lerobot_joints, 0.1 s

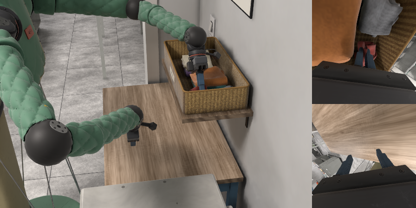R joints 64 67 -101 124 84 -39 49, 528 -213 915, -1 57 -82, 0 -82 -58, 71. L joints 78 12 -84 83 91 -58 68, 810 -267 1136, 1 -58 -81, 0 -81 59, 8. Torso joints 856. Base. Camera 495 -1550 1871, 9 85 -52, 99 -12 -3
{"right_j1.pos": 64.3, "right_j2.pos": 66.7, "right_j3.pos": -100.9, "right_j4.pos": 124.0, "right_j5.pos": 84.3, "right_j6.pos": -38.7, "right_j7.pos": 48.8, "right_grip.pos": 64, "left_j1.pos": 78.5, "left_j2.pos": 11.9, "left_j3.pos": -84.1, "left_j4.pos": 83.4, "left_j5.pos": 90.6, "left_j6.pos": -58.0, "left_j7.pos": 67.7, "left_grip.pos": 7, "t1.pos": 856.3, "forward.pos": 0.0, "left.pos": 0.0, "turn_left.pos": 0.0}

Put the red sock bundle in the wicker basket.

{"right_j1.pos": 64.4, "right_j2.pos": 66.7, "right_j3.pos": -100.9, "right_j4.pos": 124.0, "right_j5.pos": 84.2, "right_j6.pos": -38.7, "right_j7.pos": 48.9, "right_grip.pos": 64, "left_j1.pos": 78.5, "left_j2.pos": 11.9, "left_j3.pos": -84.1, "left_j4.pos": 83.5, "left_j5.pos": 90.6, "left_j6.pos": -58.0, "left_j7.pos": 67.7, "left_grip.pos": 7, "t1.pos": 856.3, "forward.pos": 0.0, "left.pos": 0.0, "turn_left.pos": 0.0}
